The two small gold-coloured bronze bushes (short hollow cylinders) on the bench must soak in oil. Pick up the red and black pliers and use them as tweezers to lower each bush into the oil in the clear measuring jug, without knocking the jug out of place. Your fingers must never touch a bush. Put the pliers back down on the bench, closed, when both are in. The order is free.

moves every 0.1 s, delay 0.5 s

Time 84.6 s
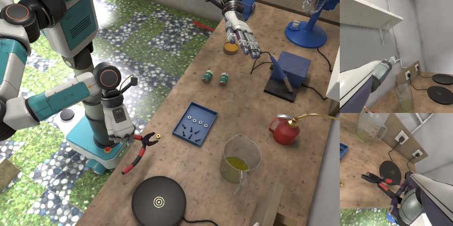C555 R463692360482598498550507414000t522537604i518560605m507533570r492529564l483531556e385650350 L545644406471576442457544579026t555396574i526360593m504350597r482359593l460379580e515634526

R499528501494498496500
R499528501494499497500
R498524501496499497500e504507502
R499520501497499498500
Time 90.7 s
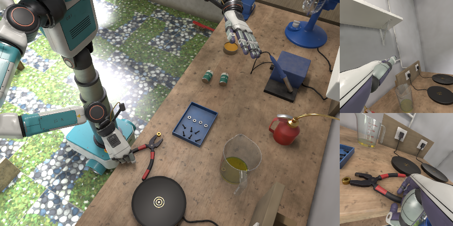C555 R466729364525597508547495412012t518526604i517569605m507536587r492531578l482532570e368661353 L545644406471576441457544579026t555396574i526360593m504350597r482359593l460379580e515634526

hold
hold
hold
R500500501
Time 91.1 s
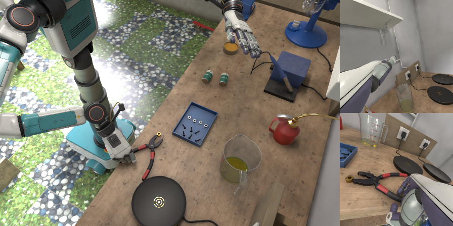C555 R467729364523597512551498414012t518526604i517569605m507536587r492531578l482532570e368660353 L545644406471576441457544579026t555396574i526360593m504350597r482359593l460379580e515634526

R499502501 L499499501
R500504500 L501500500
R501505500501500501500t500502500i500499500 L502500501
Rt500505500i501496500
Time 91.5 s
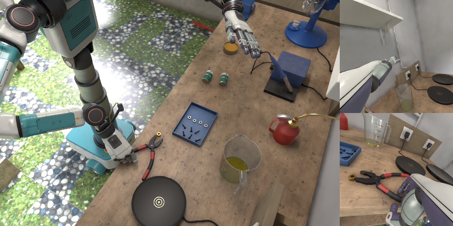C555 R466729364522597514554500416012t518526604i517569605m507536587r492531578l482532570e367659353 L545645406471576441457544579026t555396574i526360593m504350597r482359593l460379580e515634526

Ri500497501
Ri500497501
Ri500496500
R498504501t500503500 L499500498
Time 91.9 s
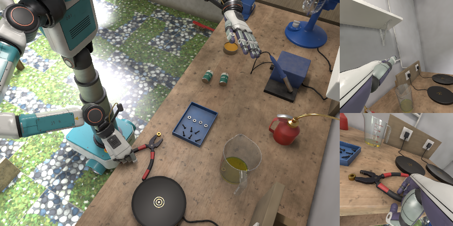C555 R466729364522597514554499416010t518526604i518568604m507535585r492531578l482532570e367659353 L545644406471576441457544579026t555396574i526360593m504350597r482359593l460379580e515634526

R498503501i501496500
Rt500503501i500501501
Rt500503501
R499504501t500503501 L500499501
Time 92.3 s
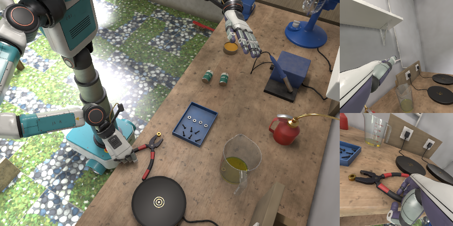C555 R467729364522597514555500416005t518530603i518564604m507535585r492531578l482532570e368660353 L545644407472576441457544578026t555396574i526360593m504350597r482359593l460379580e515634526

Rt500503500
R499504500t500503500
Rt500503500
hold
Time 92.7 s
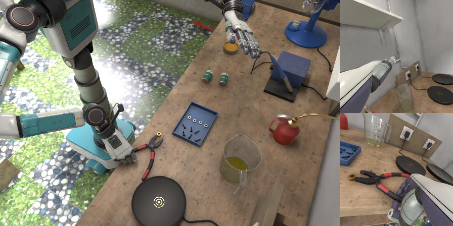C555 R467729365522597514555500416001t518533604i518563604m507536585r492531578l482532570e367659353 L545644406471576441457544579026t555396574i526360593m504350597r482359593l460379580e515634526

Rt500500499i500497499
Rt501507495i502490495m500499498r500499497l501499498
Rt501513492i503484491m500498496r500499496l501499496
Rt502516491i503485491m500498496r500499496 L499499500
Rt502517491i503485491m500498496r500499496l502499496
